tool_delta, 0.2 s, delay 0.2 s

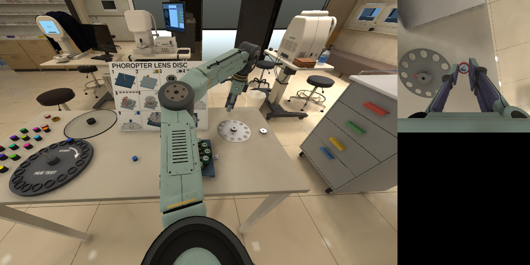R 159 376 588, -12 99 4, 25 0 97, 22. Base. Camera 434, 0 69 72, 100 0 0

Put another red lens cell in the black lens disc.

R501404475503500482490
